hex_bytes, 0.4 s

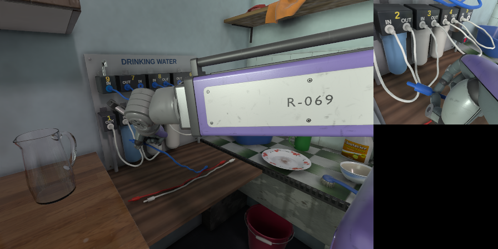R -153 235 516, -45 86 24, 38 -6 92, 0, tips 19 40 103, 19 55 104, 7 32 69, -8 28 64, -17 31 56. Base. Camera 462, -1 31 95, 100 3 0

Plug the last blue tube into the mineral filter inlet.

A559B942A6667D1AB0FFF800800800800800800800800800800800800800800800800800800
